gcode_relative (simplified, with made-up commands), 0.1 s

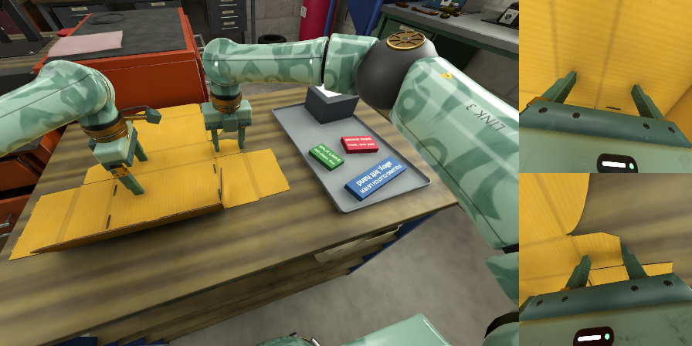R 633 -52 15, 0 8 -100, 1 -100 -8, 56. L 596 175 15, 0 0 -100, -100 0 0, 100. Base. Head -16 50. Camera 217 -22 379, 62 -18 -76, -27 -96 0

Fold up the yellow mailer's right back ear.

T1 G91 G1 X-0.1 Y0.1 Z2.9 A0.3 B0.0 C-0.1 S54.7
T2 G91 G1 X0.0 Y0.0 Z0.0 A0.0 B0.0 C0.0 S100.0
